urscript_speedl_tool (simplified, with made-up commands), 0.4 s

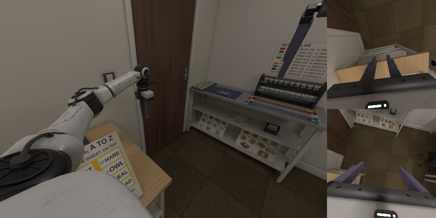R 348 66 260, 27 91 31, 75 0 -66, 128. L -110 399 624, 0 100 1, 65 1 -76, 36. Base. Camera 587, 0 50 87, 100 0 0

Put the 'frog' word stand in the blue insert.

right: speedl(in_tool([0.000, 0.000, 0.000, 0.00, 0.00, 0.00]), a=5)
right: rq_move(0)
left: speedl(in_tool([0.003, 0.002, 0.001, 0.00, 0.01, 0.00]), a=5)
left: rq_move(184)
set_base([-0.193, -0.007, 0.149])
